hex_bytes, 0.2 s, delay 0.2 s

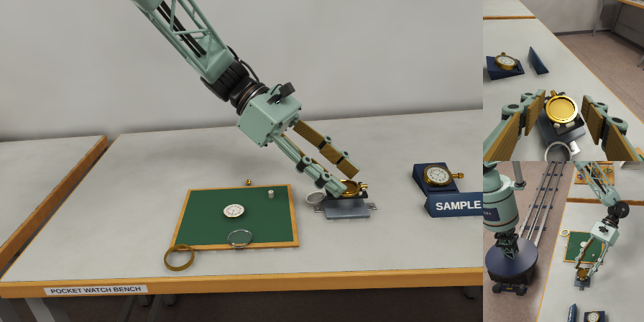R 171 407 645, 68 56 -47, -57 0 -82, 68. Camera 489, -5 48 88, 100 9 0

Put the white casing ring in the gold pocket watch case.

76C82773193A88471BA59
